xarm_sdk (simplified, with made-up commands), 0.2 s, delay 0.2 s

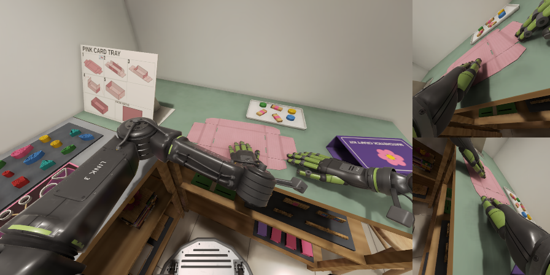R 318 -356 771, 13 9 -99, 77 62 16, 30, tips 55 104 74, 27 144 97, 4 155 100, -17 145 98, -40 123 85. L 368 -136 769, 19 -3 -98, -97 13 -20, 30, tips 55 -104 74, 27 -143 98, 5 -154 101, -17 -144 98, -39 -121 88. Base. Head 0 45. Camera 100 -1 1204, 71 0 -71, 0 -100 0
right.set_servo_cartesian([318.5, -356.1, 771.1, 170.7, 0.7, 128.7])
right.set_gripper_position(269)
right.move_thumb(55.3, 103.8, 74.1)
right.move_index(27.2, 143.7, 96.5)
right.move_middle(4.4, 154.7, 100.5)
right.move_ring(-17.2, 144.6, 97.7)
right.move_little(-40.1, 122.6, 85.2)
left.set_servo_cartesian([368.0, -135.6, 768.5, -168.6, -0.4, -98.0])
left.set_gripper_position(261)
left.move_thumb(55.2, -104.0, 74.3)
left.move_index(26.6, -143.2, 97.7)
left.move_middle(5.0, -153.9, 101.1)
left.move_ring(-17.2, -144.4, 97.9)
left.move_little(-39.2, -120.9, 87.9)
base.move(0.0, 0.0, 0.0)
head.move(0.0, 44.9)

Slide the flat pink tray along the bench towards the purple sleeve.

right.set_servo_cartesian([310.1, -371.0, 764.7, 172.5, -0.1, 126.3])
right.set_gripper_position(137)
right.move_thumb(55.1, 103.9, 74.2)
right.move_index(26.9, 143.2, 97.1)
right.move_middle(0.2, 141.6, 112.5)
right.move_ring(-17.8, 144.0, 98.1)
right.move_little(-40.0, 122.4, 85.0)
left.set_servo_cartesian([354.7, -148.0, 763.6, -169.9, -0.2, -98.0])
left.set_gripper_position(128)
left.move_thumb(54.9, -103.5, 75.0)
left.move_index(26.0, -141.1, 99.2)
left.move_middle(5.5, -146.0, 110.0)
left.move_ring(-17.9, -142.8, 98.7)
left.move_little(-40.2, -122.9, 84.9)
base.move(-0.1, 0.1, 0.0)
